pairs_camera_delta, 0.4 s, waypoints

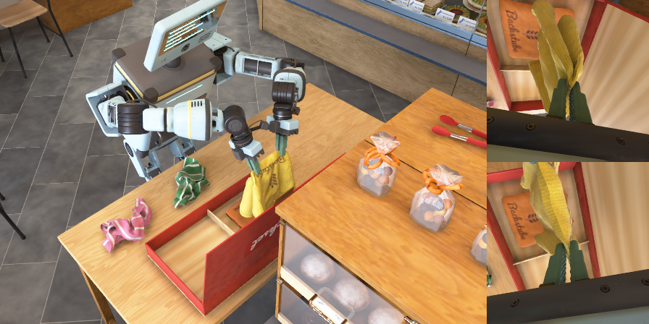R 41 24 1579, 33 74 59, 63 29 -72, 8. L 129 -35 1639, -3 94 33, 63 27 -73, 7. Base. Camera 1433, -2 -72 -69

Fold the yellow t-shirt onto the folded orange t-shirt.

R: position x=+38 y=+29 z=-26 rotation rx=-5.3 ry=+2.7 rz=-3.4 grip=+1 | L: position x=+37 y=+30 z=-25 rotation rx=-5.2 ry=+2.8 rz=-3.6 grip=-4 | base forward=+0 left=+0 turn_left=+0.0
